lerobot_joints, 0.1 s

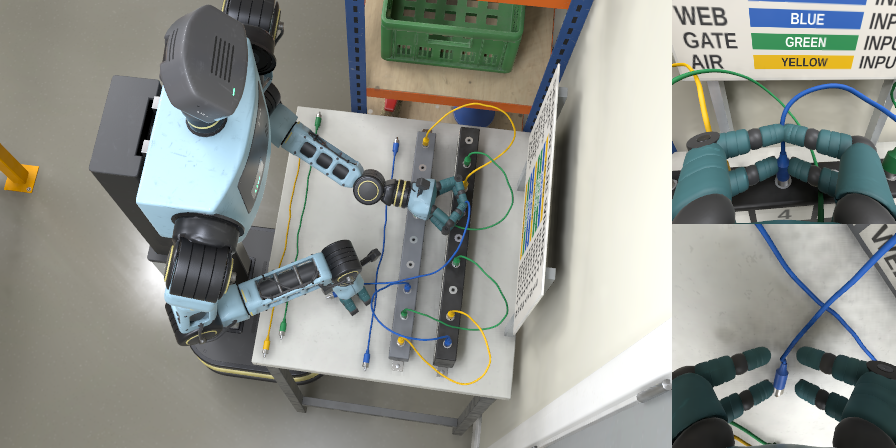R joints -17 8 -29 110 -2 -91 77, 275 -105 6, 0 0 -100, 69 -72 0, 21, tips 19 -19 109, 19 18 109, -19 18 109, -19 -18 108. L joints -11 -4 -22 83 49 23 36, 523 76 125, 100 -7 -5, -8 -100 -1, 0, tips 19 4 107, 19 -5 106, -19 -12 108, -19 10 107. Torso joints 881. Base. Camera 406 -585 1849, -9 32 -94, 99 14 -4
{"right_j1.pos": -17.4, "right_j2.pos": 7.8, "right_j3.pos": -29.4, "right_j4.pos": 109.7, "right_j5.pos": -1.8, "right_j6.pos": -90.6, "right_j7.pos": 76.5, "right_grip.pos": 19, "right_thumb_x.pos": 18.6, "right_thumb_y.pos": -18.8, "right_thumb_z.pos": 109.0, "right_index_x.pos": 18.6, "right_index_y.pos": 18.5, "right_index_z.pos": 108.8, "right_middle_x.pos": -18.6, "right_middle_y.pos": 18.0, "right_middle_z.pos": 108.6, "right_ring_x.pos": -18.6, "right_ring_y.pos": -17.9, "right_ring_z.pos": 108.5, "left_j1.pos": -11.3, "left_j2.pos": -3.6, "left_j3.pos": -21.9, "left_j4.pos": 83.3, "left_j5.pos": 49.2, "left_j6.pos": 22.5, "left_j7.pos": 35.8, "left_grip.pos": 0, "left_thumb_x.pos": 18.6, "left_thumb_y.pos": 4.1, "left_thumb_z.pos": 106.8, "left_index_x.pos": 18.6, "left_index_y.pos": -5.4, "left_index_z.pos": 106.4, "left_middle_x.pos": -18.6, "left_middle_y.pos": -11.6, "left_middle_z.pos": 107.6, "left_ring_x.pos": -18.6, "left_ring_y.pos": 10.4, "left_ring_z.pos": 106.7, "t1.pos": 880.7, "forward.pos": 0.0, "left.pos": 0.0, "turn_left.pos": 0.0}

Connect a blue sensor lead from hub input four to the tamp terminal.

{"right_j1.pos": -17.6, "right_j2.pos": 6.2, "right_j3.pos": -28.5, "right_j4.pos": 108.0, "right_j5.pos": -2.9, "right_j6.pos": -89.5, "right_j7.pos": 79.7, "right_grip.pos": 19, "right_thumb_x.pos": 18.6, "right_thumb_y.pos": -18.7, "right_thumb_z.pos": 109.0, "right_index_x.pos": 18.6, "right_index_y.pos": 18.5, "right_index_z.pos": 108.8, "right_middle_x.pos": -18.6, "right_middle_y.pos": 18.0, "right_middle_z.pos": 108.7, "right_ring_x.pos": -18.6, "right_ring_y.pos": -17.8, "right_ring_z.pos": 108.5, "left_j1.pos": -11.3, "left_j2.pos": -3.5, "left_j3.pos": -21.9, "left_j4.pos": 83.2, "left_j5.pos": 49.2, "left_j6.pos": 22.6, "left_j7.pos": 35.9, "left_grip.pos": 0, "left_thumb_x.pos": 18.6, "left_thumb_y.pos": -8.5, "left_thumb_z.pos": 95.1, "left_index_x.pos": 18.6, "left_index_y.pos": 12.7, "left_index_z.pos": 87.9, "left_middle_x.pos": -18.6, "left_middle_y.pos": 8.4, "left_middle_z.pos": 88.7, "left_ring_x.pos": -18.6, "left_ring_y.pos": -8.6, "left_ring_z.pos": 88.7, "t1.pos": 880.6, "forward.pos": 0.0, "left.pos": 0.0, "turn_left.pos": 0.0}
